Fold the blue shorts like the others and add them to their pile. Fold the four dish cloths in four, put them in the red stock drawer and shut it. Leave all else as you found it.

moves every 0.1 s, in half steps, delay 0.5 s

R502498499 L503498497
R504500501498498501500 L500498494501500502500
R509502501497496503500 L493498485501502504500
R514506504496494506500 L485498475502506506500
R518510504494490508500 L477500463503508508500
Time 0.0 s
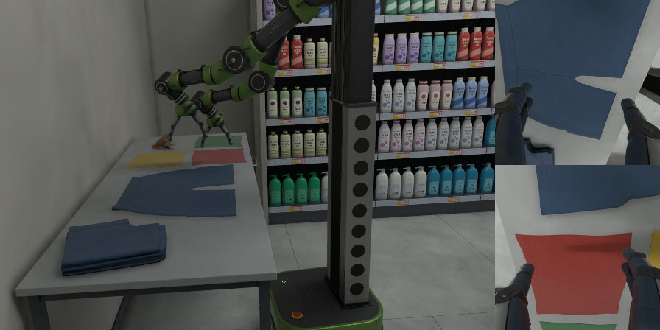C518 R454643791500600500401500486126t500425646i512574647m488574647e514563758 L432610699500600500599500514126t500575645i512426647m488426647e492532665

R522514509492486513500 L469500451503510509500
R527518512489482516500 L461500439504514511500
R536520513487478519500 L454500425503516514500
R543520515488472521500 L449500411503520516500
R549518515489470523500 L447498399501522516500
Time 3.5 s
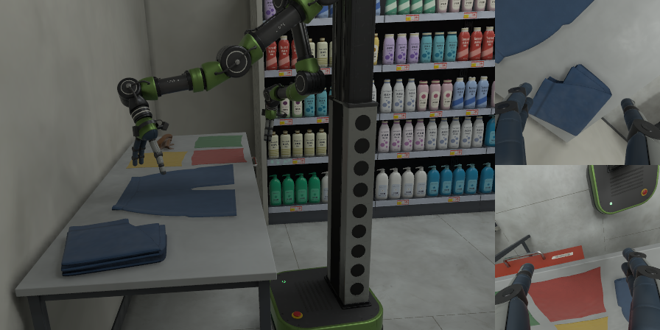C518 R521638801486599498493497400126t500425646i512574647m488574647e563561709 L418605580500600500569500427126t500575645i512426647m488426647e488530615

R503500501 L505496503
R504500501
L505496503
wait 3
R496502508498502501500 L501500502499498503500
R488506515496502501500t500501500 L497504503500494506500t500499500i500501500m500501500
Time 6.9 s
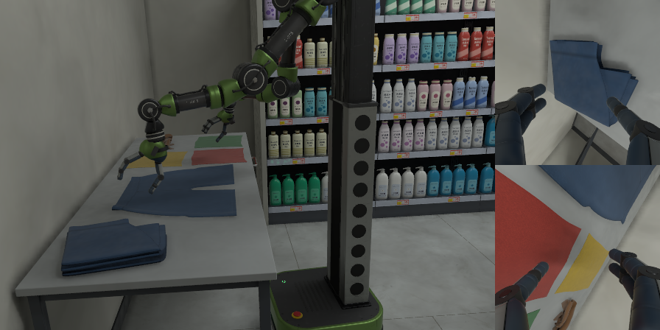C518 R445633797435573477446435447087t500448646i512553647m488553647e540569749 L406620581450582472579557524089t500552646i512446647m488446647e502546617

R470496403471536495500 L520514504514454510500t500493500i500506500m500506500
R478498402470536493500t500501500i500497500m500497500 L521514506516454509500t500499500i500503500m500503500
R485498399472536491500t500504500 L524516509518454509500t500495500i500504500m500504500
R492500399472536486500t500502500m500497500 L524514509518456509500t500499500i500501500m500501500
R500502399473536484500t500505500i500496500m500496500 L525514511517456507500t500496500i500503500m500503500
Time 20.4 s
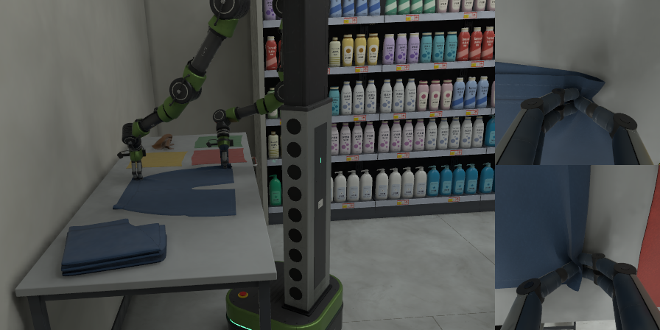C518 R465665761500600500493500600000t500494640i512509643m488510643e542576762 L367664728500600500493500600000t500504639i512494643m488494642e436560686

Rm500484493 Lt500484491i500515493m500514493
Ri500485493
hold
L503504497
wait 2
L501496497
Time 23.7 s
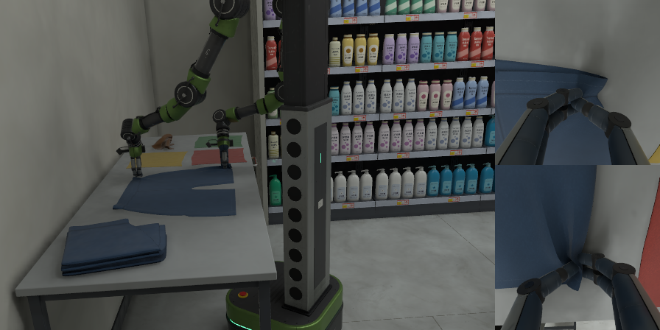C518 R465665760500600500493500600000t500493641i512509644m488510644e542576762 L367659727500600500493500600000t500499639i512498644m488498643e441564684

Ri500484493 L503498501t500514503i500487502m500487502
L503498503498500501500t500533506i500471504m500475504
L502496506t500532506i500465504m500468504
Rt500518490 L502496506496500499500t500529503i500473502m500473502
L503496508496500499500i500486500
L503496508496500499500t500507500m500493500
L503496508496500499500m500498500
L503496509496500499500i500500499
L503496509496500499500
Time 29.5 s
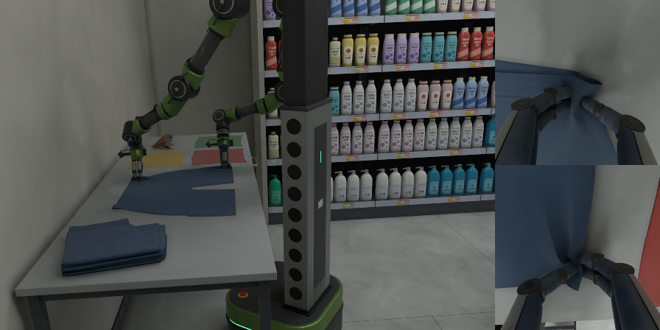C518 R465665760500600500493500600000t500493641i512508644m488510644e542576762 L367664729501600492493508599017t500516643i512482645m488482645e434558689

L505504490496500499500t500503502
L505504490496500499500t500494499i500507498m500507498
L505506490494500500500t500484494i500514495m500515495
Rm500483492 L505506490t500475488i500521492m500522491
L504502492496500499500t500478489i500519493m500519492
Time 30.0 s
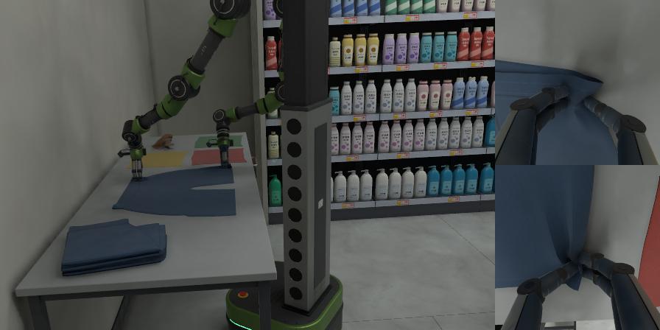C518 R465665760500600500493500600000t500493641i512508644m488509644e542576762 L367664728501600490493510599023t500519644i512479646m488479647e434558689

L502498493496500499500t500484492
L504500492496500499500t500483492i500514495m500515494
L504502492496500499500i500514494
L504502492t500482491i500515494m500516494
L504504492m500516493
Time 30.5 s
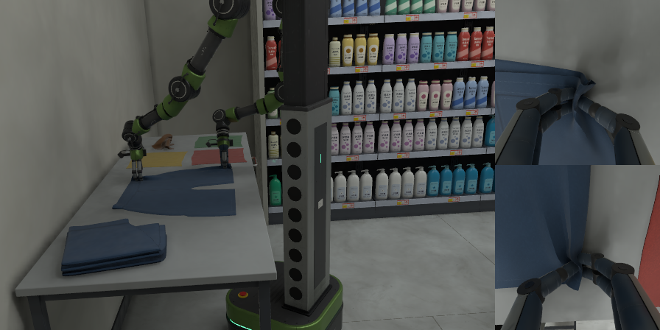C518 R465665760500600500493500600000t500493641i512508644m488509644e542576762 L368665727501599488493512599001t500508640i512490643m488490643e435559689

L504504492498500501500
Lt500481490i500516493
hold
hold
hold
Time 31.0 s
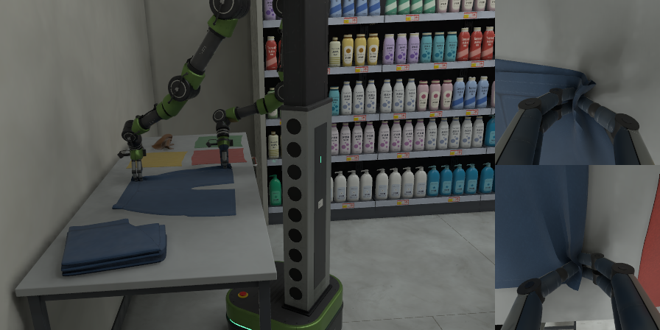C518 R465665760500600500493500600000t500493641i512508644m488509644e542576762 L368664725501599485493515599001t500508641i512491644m488491644e435558689

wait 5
R501494497 L504500494502500499500
R502488493503500501500 L504498494504500499500
R502478487 L504492492508498497500
R503468482504500501500 L503488491512498498500m500517493
R505458477504500501500 L503482491516498497500
R506450473505500503500 L503476489518500498500
R503440465505500503500 L503472489522500497500m500517492
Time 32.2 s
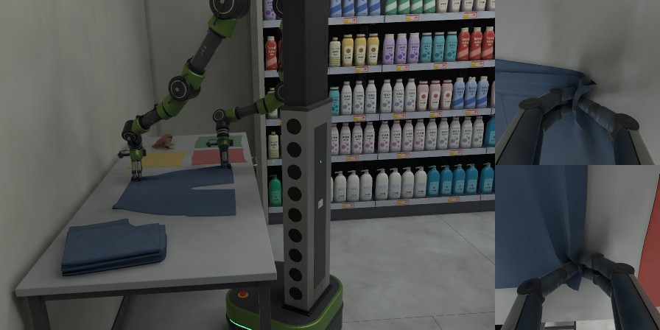C518 R465664760500600500493500600000t500494641i512508644m488509644e542576762 L368664725501599485493515599001t500508641i512491644m488490644e435559688

R504434461508500504500 L501470485524500496500
R504432456508500504500 L501468485526500496500
R506432454508500504500 L503468482527500497500
R505434452507500502500 L503470482528500497500
R504434450507500502500 L504472480528500497500
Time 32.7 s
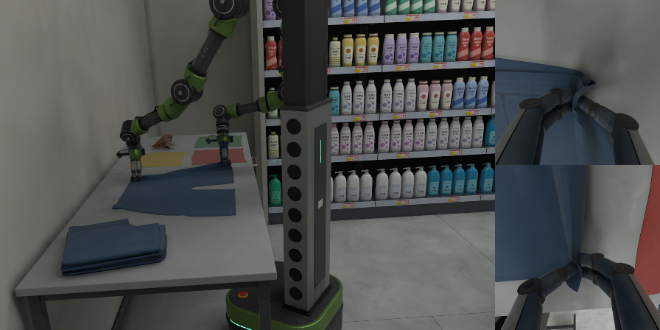C518 R465657756499600503493497600000t500494641i512508644m488509644e547576761 L368662724503600495492506600000t500508641i512491644m488491645e439563684

R506436448507500502500 L502472480528500497500
R505438446507500502500 L501472478528500497500
R506440443509500501500 L503472478528498497500
R506442443509500501500i500484492 L503474476527498497500
R506442441508500504500 L503476476527500497500
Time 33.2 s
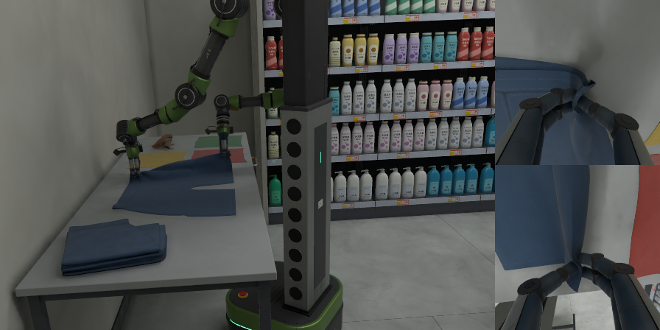C518 R466643747497600509493491599000t500494641i512508644m488509644e552576762 L368656721506599513492487599000t500508641i512491644m488491645e443565677

R507444439508500504500 L502476474527500497500
R506444437507500502500 L504476473528500497500
R506446435507500502500 L504476473528500497500
R504452437507500502500 L504478473526500496500
R506458443507500502500 L503482478522500497500
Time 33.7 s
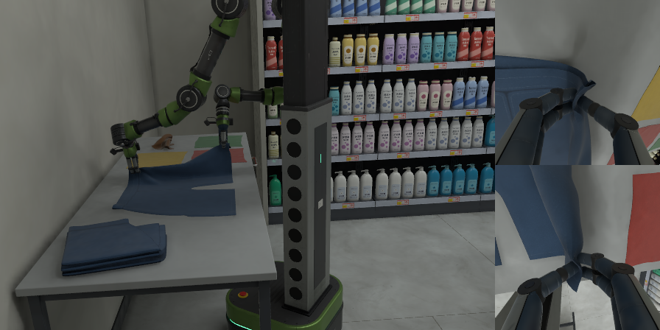C518 R466631736496599515493485599000t500494641i512508644m488509644e552576763 L368650717507594532491468594000t500508641i512491644m488491645e443566672

R507464451 L504484480518500498500
R505470458504500501500 L503486482516498499500
R506478468 L504488486513500500500t500481490
R504484475503500501500 L503490491510500499500
hold
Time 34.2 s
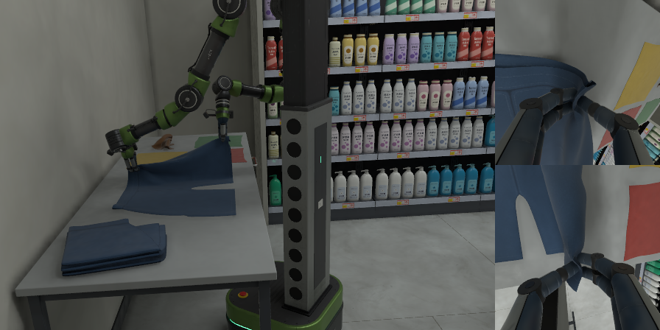C518 R467620723494598520493479598000t500494641i512508644m488509644e547576763 L369646712509586550490451587000t500508641i512491644m488491645e441565668

Li500516493
Lt500481489
hold
Lm500518492
hold
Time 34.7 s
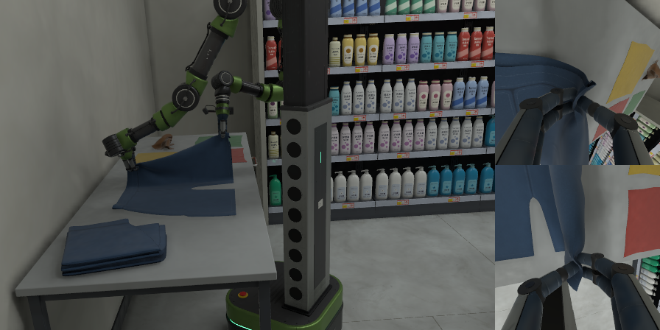C518 R468615715493597523493476597000t500494641i512508644m488509644e543576761 L369644709510581558490443581000t500508641i512491644m488491645e439564666

hold
hold
R504496501 Lt500480489
hold
hold
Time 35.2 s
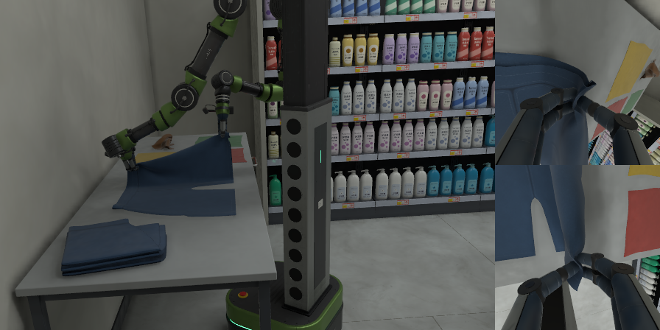C518 R468615715493597523493476597000t500494641i512508644m488509644e543576761 L369644709510580559489442581000t500508642i512492644m488491645e439564665

Lm500518491
R503500501
Li500517492
hold
R504494501
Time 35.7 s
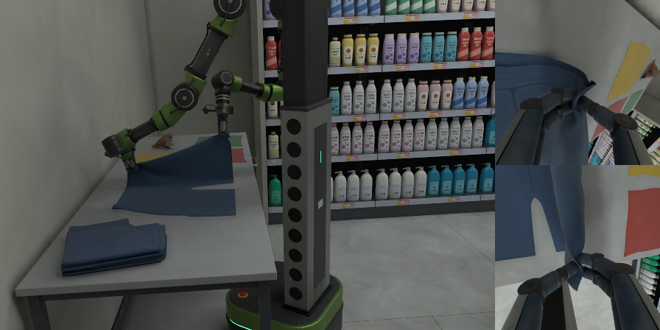C518 R468614715493597523493476597000t500494641i512508644m488509644e543576761 L369644709510580559489442581000t500508642i512491644m488491645e439564665

R503488497 L502496499
R504478494 L502492499
R503468489 L504488499
R503464489 L504488501
R503468489 L503488501
R504476492 L503492501
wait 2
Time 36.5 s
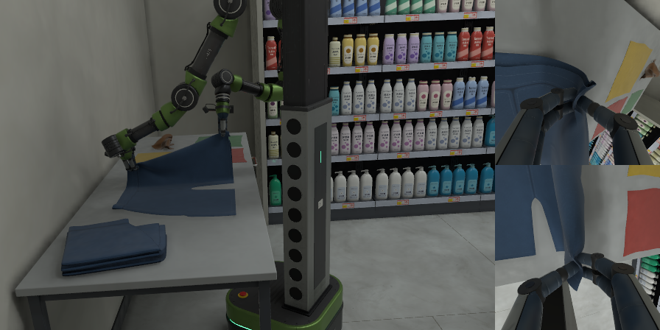C518 R468612714493597523493476597000t500494641i512508644m488509644e542576761 L369643709510580559489442581000t500508642i512492644m488491645e439564665

hold
hold
hold
B498503500
B492511500
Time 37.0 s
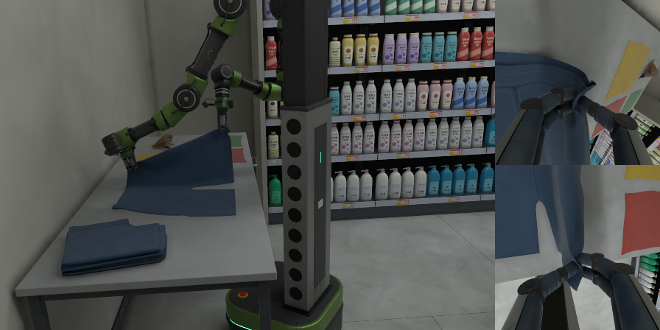C518 R468607713493597523493476597000t500494641i512508644m488509644e541576759 L369642709510580559489442581000t500508642i512492644m488491645e440565666

B484523500
B476535501
B470543501
B468546501
B469545501
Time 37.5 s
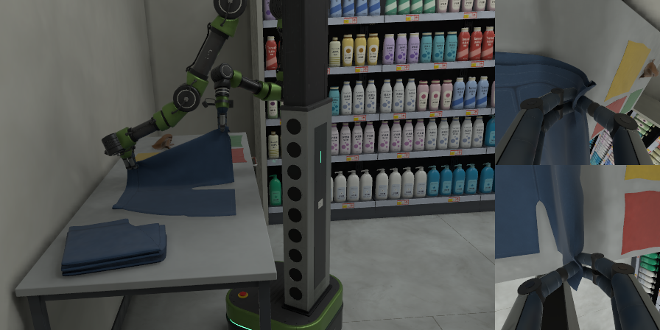C518 R468607712493597523493476597000t500494641i512508644m488509644e541576757 L369642708510580559489442581000t500508642i512492644m488491645e441565663

B472540501
B478530500
B487518500
hold
hold
